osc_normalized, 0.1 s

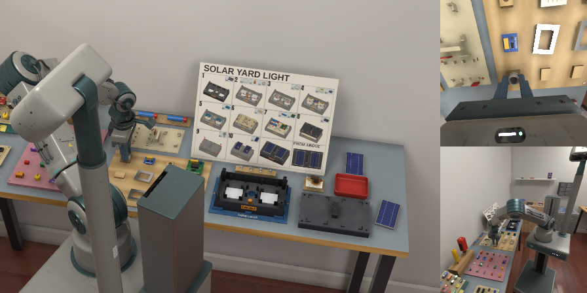R 266 -398 27, 0 0 -100, -31 95 0, 23. Base. Camera -643 791 1453, 32 -65 -69, -88 -47 3

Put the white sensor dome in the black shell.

[0.000, 0.000, 0.044, 0.000, 0.000, 0.000, 0.66, 0.000, 0.000, 0.000]
